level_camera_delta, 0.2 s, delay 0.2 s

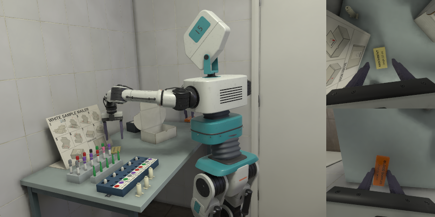R 187 481 2000, 7 99 13, -87 0 49, 45. L -344 472 1543, 0 100 1, 99 0 10, 84. Base. Camera 559, -1 19 98, 100 6 0

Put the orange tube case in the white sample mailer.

R462471451508507504494 L500500500 B500500500
